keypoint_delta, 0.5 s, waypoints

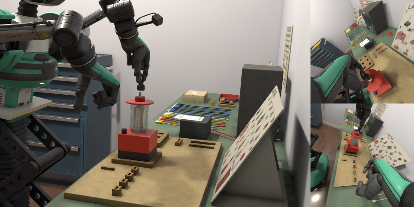R -138 202 908, -13 99 11, 68 1 74, 15, tips 18 26 107, 17 68 108, 6 44 74, -10 41 66, -22 39 60. L -35 155 1214, 7 100 -3, -33 0 -94, 19, tips 15 -23 124, 14 -69 125, 6 -45 63, -10 -42 56, -22 -42 51. Base. Camera 438, 1 19 98, 100 -4 0

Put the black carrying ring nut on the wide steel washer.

R499500500497500496503500503t500500500i500500500m500500500r500500499l500499499 L499504500503500514493500486t501486497i502513497m500500500r500501501l501501501 B500500500
